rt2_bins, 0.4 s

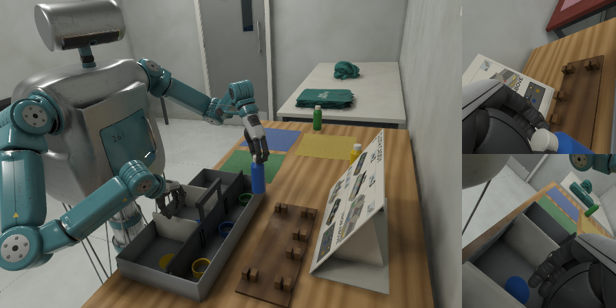R 306 -80 126, -1 7 -100, 3 100 7, 27, tips 15 26 124, 21 67 126, 4 67 125. L 505 139 218, 3 -1 -100, -74 67 -3, 19, tips 15 -30 124, 22 -65 125, 4 -64 125. Base. Camera 820 -680 678, -40 80 -45, 91 40 -9

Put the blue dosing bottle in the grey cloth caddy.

0 128 128 128 128 128 128 184 128 128 128 128 128 128 128 128 128 99 70 137 128 127 71 243 127 129 128 128 128 128 128 128 128 128 128 128
